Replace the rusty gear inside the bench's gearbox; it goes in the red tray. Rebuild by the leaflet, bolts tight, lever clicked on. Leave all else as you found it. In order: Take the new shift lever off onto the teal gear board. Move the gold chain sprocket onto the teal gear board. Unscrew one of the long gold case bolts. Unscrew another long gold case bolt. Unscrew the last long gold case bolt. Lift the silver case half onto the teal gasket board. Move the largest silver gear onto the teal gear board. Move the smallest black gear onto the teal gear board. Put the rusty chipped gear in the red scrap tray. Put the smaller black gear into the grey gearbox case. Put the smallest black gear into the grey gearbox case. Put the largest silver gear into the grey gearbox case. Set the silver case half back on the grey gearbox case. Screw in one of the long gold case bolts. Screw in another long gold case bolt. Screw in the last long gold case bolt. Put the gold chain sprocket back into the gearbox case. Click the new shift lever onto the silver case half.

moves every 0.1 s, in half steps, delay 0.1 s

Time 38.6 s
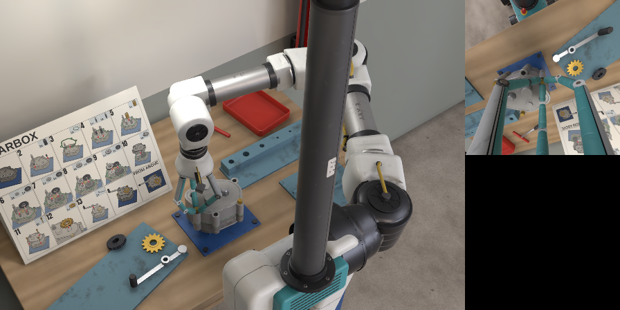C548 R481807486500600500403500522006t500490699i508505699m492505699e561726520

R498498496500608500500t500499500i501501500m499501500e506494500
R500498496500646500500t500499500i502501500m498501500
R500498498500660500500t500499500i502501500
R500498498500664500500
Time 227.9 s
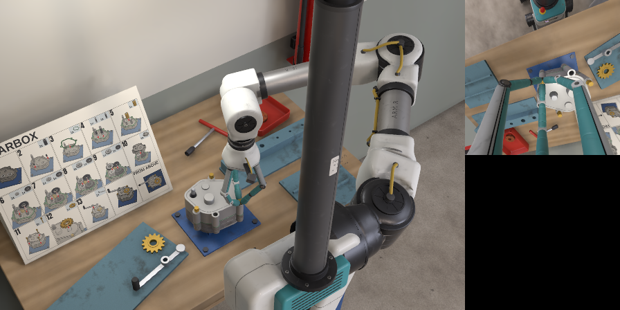C548 R507807492500600500402500518003t500492700i506504700m492504700e590721517

R500498498t500509498i493495497m510495497
Rt500507498i494495497m508496497
hold
R498498498500508500500
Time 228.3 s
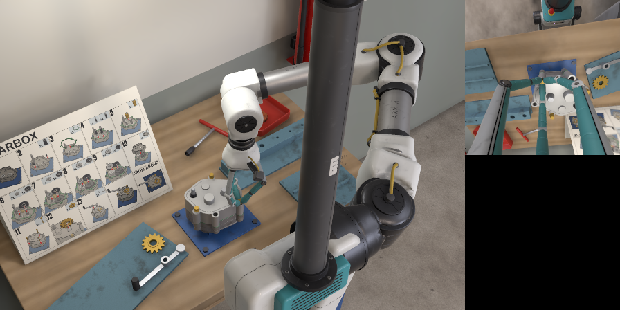C548 R507807492500600500400500505003t500492700i507505700m492504700e590721517

R498498498500550500500
R498498498500598500500
R498498498500636500500e504496500
R498498496500656500500
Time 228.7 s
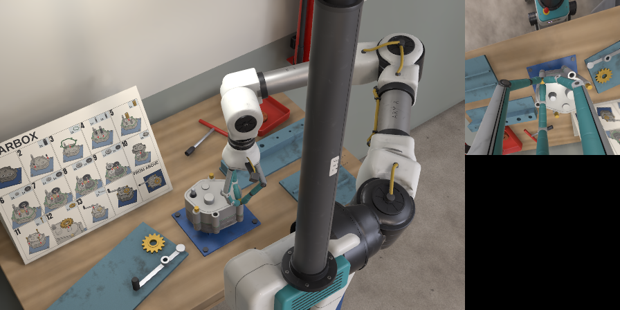C548 R507807492500600500403500525005t500491700i508504700m492506700e590721517

R498498496502662500500t500510497i490495496m509492496
R498498496502666500500i489495496m509491496e506494498
R498498496500666500500t500511496m510491495
R498498498500668500500e504490496
